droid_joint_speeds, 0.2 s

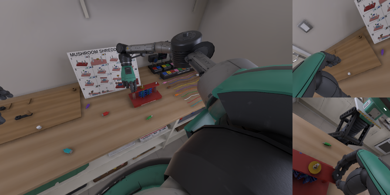R joints 94 36 -109 58 -54 103 41, 480 -256 120, 1 2 -100, -93 36 0, 15, tips 10 31 123, 27 62 125, 8 59 124, -10 43 56, -22 41 51. L joints 53 41 -30 118 45 -104 42, 486 189 279, 0 0 -100, -100 0 0, 96, tips 15 12 123, 21 -106 124, 4 -106 125, -13 -107 122, -28 -104 102. Torso joints 351. Base. Head -37 46. Camera 78 -48 527, 53 -42 -74, -60 -80 2

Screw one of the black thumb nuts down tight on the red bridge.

[0.00, 0.03, 0.01, 0.01, 0.03, -0.04, 0.10, 1.00, 0.005, 0.000, -0.005, 0.000, 0.000, 0.000, 0.000, 0.000, 0.000, 0.000, 0.000, 0.000, 0.000, 0.000, 0.000, 0.00, 0.00, 0.00, 0.01, 0.00, 0.00, 0.00, 0.00, 0.000, 0.000, 0.000, 0.000, 0.000, 0.000, 0.000, 0.000, 0.000, 0.000, 0.000, 0.000, 0.000, 0.000, 0.000, 0.000, 0.000, 0.000, 0.00, 0.00, 0.00]
